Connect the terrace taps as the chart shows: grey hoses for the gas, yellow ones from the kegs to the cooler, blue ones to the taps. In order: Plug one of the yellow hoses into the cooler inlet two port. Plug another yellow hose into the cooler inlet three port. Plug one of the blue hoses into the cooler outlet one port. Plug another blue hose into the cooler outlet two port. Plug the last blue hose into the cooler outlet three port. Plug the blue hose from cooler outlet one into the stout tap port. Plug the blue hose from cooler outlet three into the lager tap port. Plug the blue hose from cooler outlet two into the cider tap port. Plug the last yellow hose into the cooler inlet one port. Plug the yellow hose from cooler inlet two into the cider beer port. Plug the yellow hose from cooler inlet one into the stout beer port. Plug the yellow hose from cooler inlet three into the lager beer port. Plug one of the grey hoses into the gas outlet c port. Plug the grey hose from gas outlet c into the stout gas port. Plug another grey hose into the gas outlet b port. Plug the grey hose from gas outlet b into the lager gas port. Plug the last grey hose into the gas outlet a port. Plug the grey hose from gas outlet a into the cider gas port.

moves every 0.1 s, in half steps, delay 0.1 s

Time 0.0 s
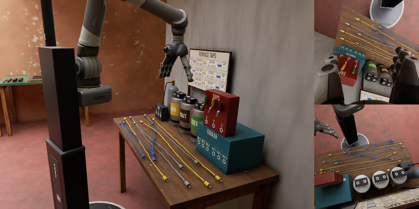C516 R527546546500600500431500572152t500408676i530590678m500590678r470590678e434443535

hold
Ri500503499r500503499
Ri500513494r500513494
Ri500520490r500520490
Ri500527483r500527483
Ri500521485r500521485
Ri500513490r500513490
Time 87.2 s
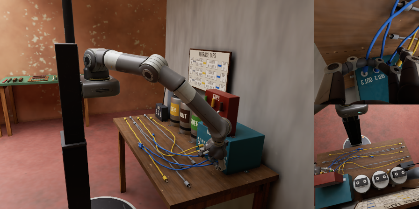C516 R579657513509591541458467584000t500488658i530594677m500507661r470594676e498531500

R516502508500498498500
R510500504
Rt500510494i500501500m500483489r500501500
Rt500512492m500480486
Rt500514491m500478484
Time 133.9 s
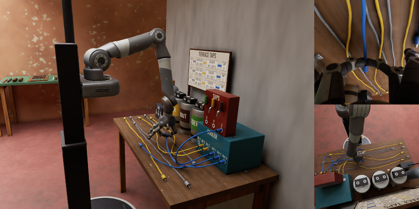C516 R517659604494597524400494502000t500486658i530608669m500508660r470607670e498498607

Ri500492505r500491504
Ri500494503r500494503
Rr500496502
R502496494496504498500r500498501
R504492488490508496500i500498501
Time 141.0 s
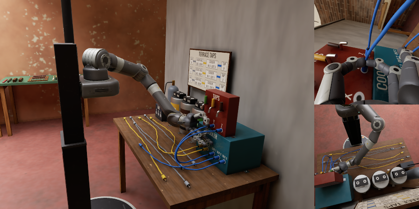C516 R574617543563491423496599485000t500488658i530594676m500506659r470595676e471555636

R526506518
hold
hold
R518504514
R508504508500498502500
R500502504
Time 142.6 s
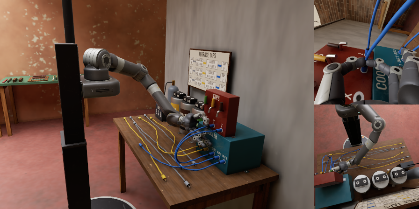C516 R574617543563492423496599486000t500486658i530607670m500509659r470607670e470555636

R496502502t500492500i500515489m500512501r500515489
R492502508m500506501
R476502522t500499500m500501500
R454504533
R422506535t500501500
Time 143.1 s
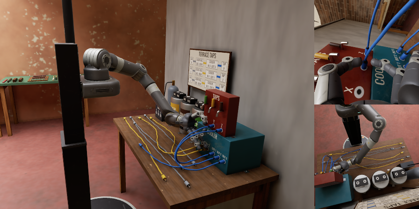C516 R568618547564492423496599486020t500477658i530624658m500521660r470624657e466554640

R396506533500500502500m500499500
R388506528500500512500
R396508527500500524500
R424508529499500540500
R454508531499498550500
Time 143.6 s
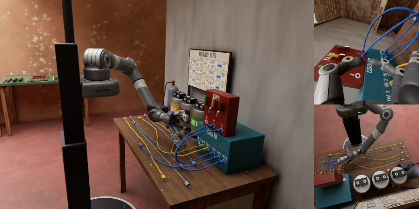C516 R543620555565501424482597486019t500478658i530623658m500520660r470625657e450546648

R470510532499498556500
R472510530501498558500
R470510530503496556500
R468512530503494556500
R466510528505492556500
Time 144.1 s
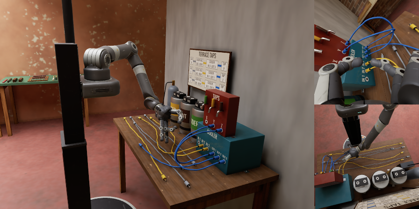C516 R533624564559535427436575484019t500478658i530623658m500520660r470625657e452519649

R462512523509490556500
R456514519513486554500
R452514517517484552500
R450516515521484550500
R450516511523482546500
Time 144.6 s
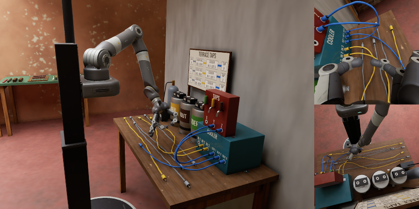C516 R520628571541568439409536479019t500478658i530623658m500520660r470625657e461492638

R458514507521484538500
R464512505518488528500
R470510504516490524500
R472510504514492522500
R472512504516492522500
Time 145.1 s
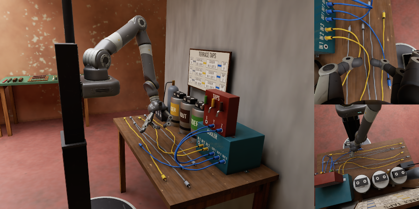C516 R509632573525587457405512470019t500478658i530623658m500520660r470625657e468479627

R470512504518490522500
R466512506518490522500
R466514508518492522500e510502494
R466518508520492520500
R464520509520494518500
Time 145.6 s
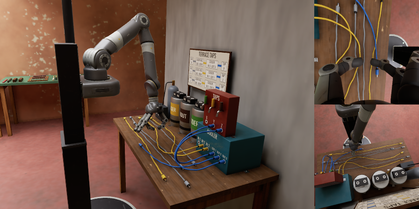C516 R499636576508597475408497462019t500478658i530623658m500520660r470625657e473477621

R464518512522494518500
R464518511524494518500
R464522513524496516500
R462524515524498516500
R460522515524498514500
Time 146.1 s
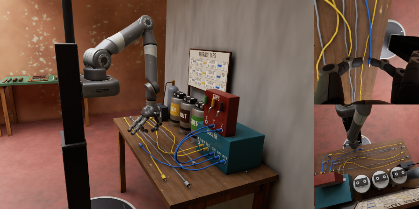C516 R489642580494600493410492457019t500478658i530623658m500520660r470625657e479480618

R462524515524498514500
R460536517526498516500
R460548517526498516500
R474548510518498510500
R490540504
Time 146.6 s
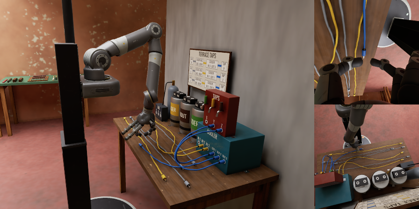C516 R479651585481597515412490453019t500478658i530623658m500520660r470625657e492490611

R498524500
R498510500
hold
hold
hold
R500510500502502500500
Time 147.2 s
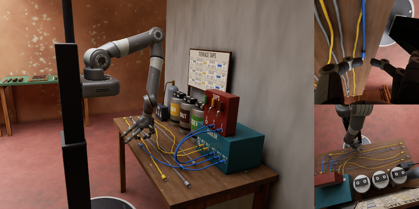C516 R478656585480597516413490452019t500478658i530623658m500520660r470625657e496497610

R498522502502504498500
R498538506502506494500
R498550508502508492500
R496550506502508494500
R498544504502506494500
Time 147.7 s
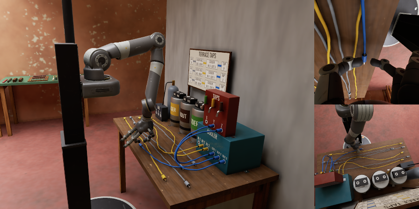C516 R477664587484597519410494456019t500478658i530623658m500520660r470625657e498506611

R500534502
R498524502
R496514500500496500500
R492506496500494500500
R488504494500494500500
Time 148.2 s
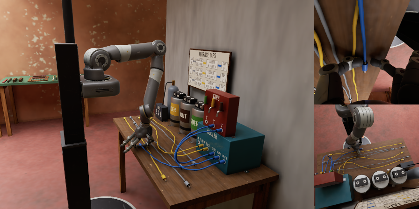C516 R477672587487597520410496458019t500478658i530623658m500520660r470625657e499515612

R486506494500494500500
hold
Rt500502500
hold
hold
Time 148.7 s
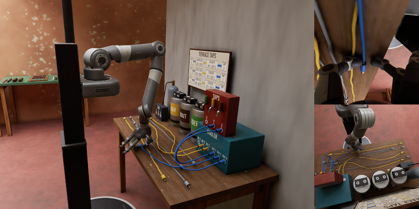C516 R475673587487597520411497454020t500477658i530623658m500520660r470625657e499517614

Rt500501500m500495500
hold
Rm500495500
Rm500495500
Rm500495500
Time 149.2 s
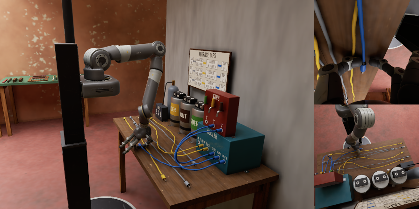C516 R475673586487597520411497454015t500477658i530623658m500515660r470625657e498517614

Rm500495500
Rm500495500
Rm500495500
Rm500495500
Rm500495500
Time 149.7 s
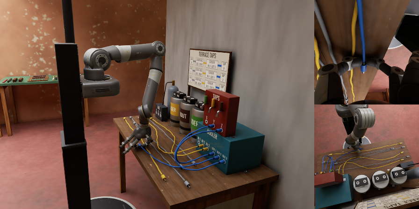C516 R475673586487597520411497454008t500477658i530623658m500508660r470625657e498517614

Rt500505499i500501499m500497498r500499501
Rt500512496i500498502m500489492r500495504
Rt500518492i500495504m500480485r500493506
Rt500520489i500492507m500475480r500492506
Rt500519490i500491507m500475481r500492506
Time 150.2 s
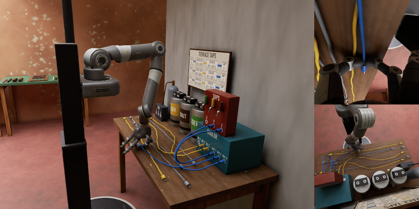C516 R475673587487597520411497454000t500481657i530620661m500503659r470620660e498517614

Ri500493505r500492506
Rt500517491r500492505
Ri500495503r500492505
Ri500495503m500476482r500492505
Rt500517490i500495503r500492505
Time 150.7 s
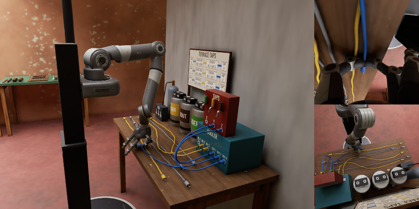C516 R475673587487597520411497454000t500483657i530609669m500502658r470608669e498517614

R496496498i500494503r500492505
R496482498r500494503
R498464500i500495502
R500444500t500515492i500494503m500479485r500497501
R500442500t500511495i500492504m500483490r500495502
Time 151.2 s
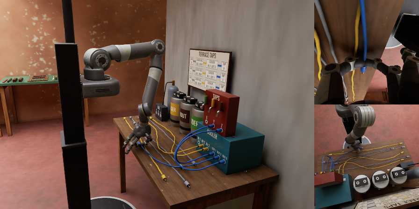C516 R475669586486597520411497454000t500484657i530601674m500502658r470597675e498513614

R500452500t500509496i500493503m500487493r500495502
R500470500
R500488500m500487492r500499500
Ri500501500r500501500
Ri500502499r500502499
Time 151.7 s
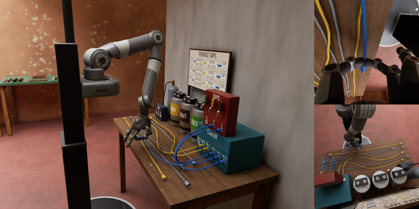C516 R475658586486597520411497454000t500483658i530592677m500502660r470592677e496501612

hold
R506492502
R516480506
R532460510498502500500
R550436515496504498500
